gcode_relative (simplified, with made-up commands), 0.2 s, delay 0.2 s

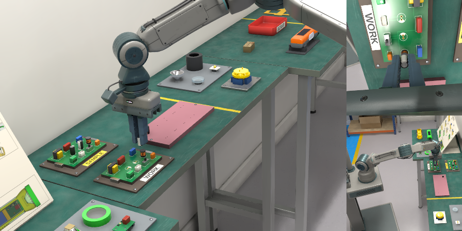R 680 -2 66, 0 -1 -100, 96 -26 1, 11. Camera 228 1155 700, 27 -86 -42, -96 -27 -7

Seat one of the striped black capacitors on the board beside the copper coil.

G91 G1 X0.9 Y1.9 Z-8.8 A0.0 B0.0 C0.0 S0.0
